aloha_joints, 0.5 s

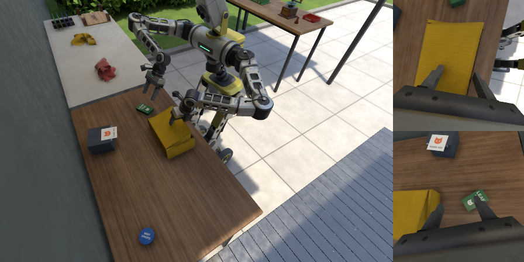R joints 106 29 -109 121 -120 75 99, 454 -72 146, 57 1 -82, 1 -100 0, 70. L joints 79 58 -82 113 -90 68 -48, 434 163 111, 14 -37 -92, -97 15 -21, 70. Torso joints 378. Base. Camera 818 733 853, -43 -48 -77, -76 65 2
[1.373, 1.011, -1.431, 1.973, -1.567, 1.189, -0.835, 0.64, 1.846, 0.503, -1.910, 2.118, -2.100, 1.313, 1.725, 0.64, 0.378, 0.000, 0.000, 0.000]

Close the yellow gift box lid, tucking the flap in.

[1.388, 0.854, -1.447, 1.709, -1.363, 1.414, -0.893, 0.64, 1.847, 0.502, -1.909, 2.117, -2.099, 1.314, 1.724, 0.64, 0.378, 0.000, 0.000, 0.000]
